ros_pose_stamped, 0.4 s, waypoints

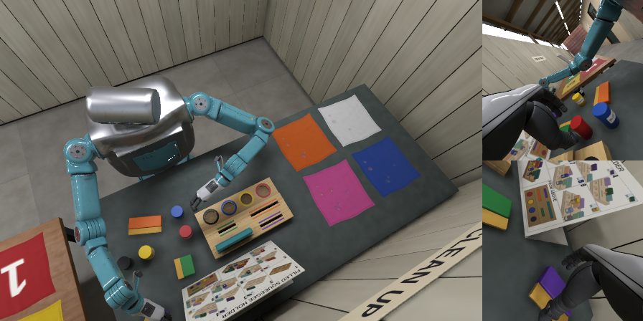R 735 -250 846, 17 -19 -97, 81 59 3, 92, tips 15 -7 125, 21 100 125, 4 100 125. L 452 70 958, 10 -41 -91, -24 88 -42, 44, tips 15 -17 125, 21 -76 126, 4 -76 125. Base. Camera 761 25 2016, -34 24 -91, 48 88 6
right_pose: {position: {x: 0.7354, y: -0.2503, z: 0.8463}, orientation: {x: 0.450, y: 0.884, z: -0.046, w: 0.118}}
right_gripper: {position: 0.0919}
right_thumb: {thumb_x: 0.0149, thumb_y: -0.0067, thumb_z: 0.1246}
right_index: {index_x: 0.0211, index_y: 0.1003, index_z: 0.1252}
right_middle: {middle_x: 0.0043, middle_y: 0.1001, middle_z: 0.1255}
left_pose: {position: {x: 0.4520, y: 0.0702, z: 0.9576}, orientation: {x: -0.129, y: 0.968, z: -0.212, w: 0.024}}
left_gripper: {position: 0.0441}
left_thumb: {thumb_x: 0.0152, thumb_y: -0.0172, thumb_z: 0.1245}
left_index: {index_x: 0.0213, index_y: -0.0762, index_z: 0.1257}
left_middle: {middle_x: 0.0045, middle_y: -0.0763, middle_z: 0.1254}
base: {forward: 0.0000, left: 0.0000, turn_left: 0.000}

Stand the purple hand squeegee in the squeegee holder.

right_pose: {position: {x: 0.7350, y: -0.2509, z: 0.8142}, orientation: {x: 0.449, y: 0.885, z: -0.046, w: 0.119}}
right_gripper: {position: 0.0917}
right_thumb: {thumb_x: 0.0150, thumb_y: -0.0069, thumb_z: 0.1248}
right_index: {index_x: 0.0211, index_y: 0.0995, index_z: 0.1252}
right_middle: {middle_x: 0.0044, middle_y: 0.1002, middle_z: 0.1255}
left_pose: {position: {x: 0.4520, y: 0.0702, z: 0.9575}, orientation: {x: -0.129, y: 0.968, z: -0.212, w: 0.024}}
left_gripper: {position: 0.0445}
left_thumb: {thumb_x: 0.0155, thumb_y: -0.0166, thumb_z: 0.1241}
left_index: {index_x: 0.0214, index_y: -0.0761, index_z: 0.1257}
left_middle: {middle_x: 0.0045, middle_y: -0.0764, middle_z: 0.1253}
base: {forward: -0.0001, left: 0.0000, turn_left: 0.000}
